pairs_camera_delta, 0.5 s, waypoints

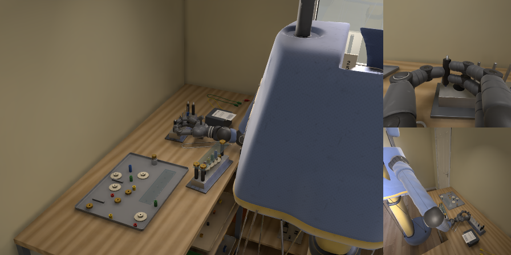R -83 -12 2101, -93 -18 31, 36 -46 81, 7, tips 0 -17 159, 15 13 160, -15 13 160. Base. Camera 1127, 1 -87 -50

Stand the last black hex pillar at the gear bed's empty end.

position x=+0 y=+8 z=+5 rotation rx=+0.0 ry=+0.2 rz=+0.1 grip=-7 thumb thumb_x=+0 thumb_y=+8 thumb_z=-4 index index_x=+0 index_y=-5 index_z=-3 middle middle_x=+0 middle_y=-6 middle_z=-3 | base forward=+0 left=+0 turn_left=+0.0
